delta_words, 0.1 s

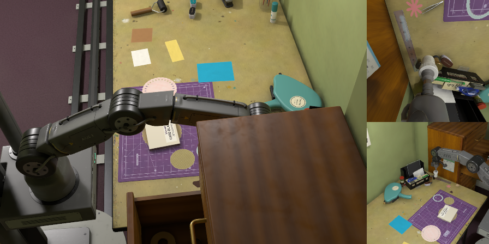R 156 1171 801, 3 100 0, -26 0 97, 0. Base. Camera 1301, -4 77 64, 100 5 0

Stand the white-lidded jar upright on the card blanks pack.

R left 30 up 13 away 20 tipaway 1 tipright 6 B500500500
